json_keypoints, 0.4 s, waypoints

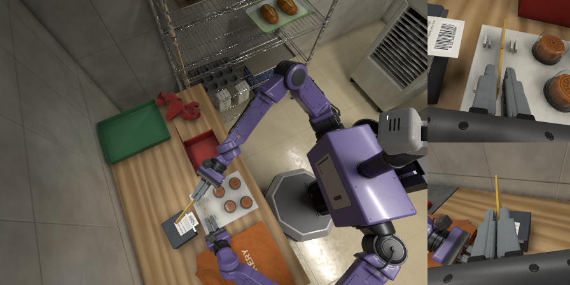R 648 -48 260, 73 61 -31, 65 -76 1, 6. L 632 30 53, 22 -84 -50, -97 -25 -1, 13. Base. Camera 554 105 1083, -1 -39 -92, -98 20 -7
{"right": {"points": [560.9, -121.1, 297.2, 640.1, -37.8, 260.3, 656.8, -57.7, 260.5]}, "left": {"points": [605.4, 130.2, 113.3, 616.3, 25.7, 53.2, 647.9, 33.9, 53.4]}, "base": [0.0, 0.0, 0.000]}

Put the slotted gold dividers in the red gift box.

{"right": {"points": [560.8, -121.2, 297.2, 641.8, -40.2, 260.3, 654.8, -55.5, 260.5]}, "left": {"points": [607.1, 123.7, 116.4, 616.9, 22.2, 51.2, 648.6, 30.5, 51.2]}}
